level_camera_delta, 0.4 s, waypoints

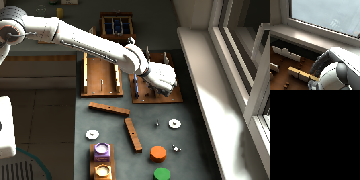R 153 1089 1288, -3 93 37, 100 -1 9, 20, tips 22 46 176, 34 87 178, 10 87 178, -14 57 94, -30 55 85. Base. Camera 1131, 4 65 76, 100 -5 0

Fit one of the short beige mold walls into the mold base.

R499505500498500500501t500500500r500499499l499501499 B500500500
